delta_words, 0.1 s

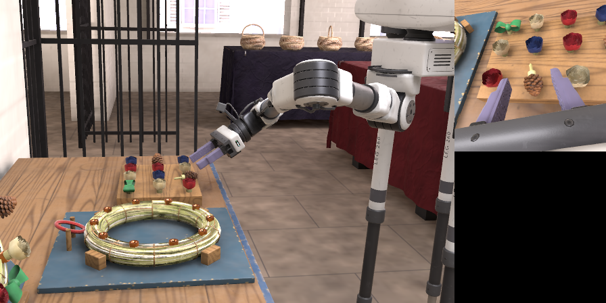R -69 397 1401, -80 53 -29, -34 -1 94, 56. Base. Camera 482, 1 26 97, 100 -2 0

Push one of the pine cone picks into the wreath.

R left 11 down 20 near 4 tipaway 0 close 8 B500500500
